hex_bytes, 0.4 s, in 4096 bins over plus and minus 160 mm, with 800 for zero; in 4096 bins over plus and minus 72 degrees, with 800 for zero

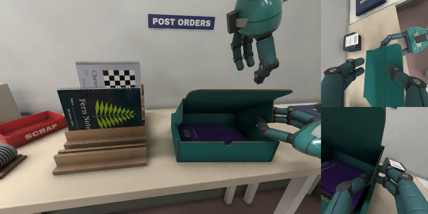R 281 150 307, -22 9 97, 90 -37 24, 0, tips 0 -8 145, 12 13 147, -12 5 145. L 208 21 294, 43 81 39, 0 43 -90, 44, tips 0 31 145, 12 -30 146, -12 -30 146. Base. Camera 1052, 0 36 93, 100 0 0

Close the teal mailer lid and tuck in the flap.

7D77F67FB7FA8007FDFFF80088F7868007937C78007977CF7E48FB85680C7FF808A6D800800800800800800800800800800800800
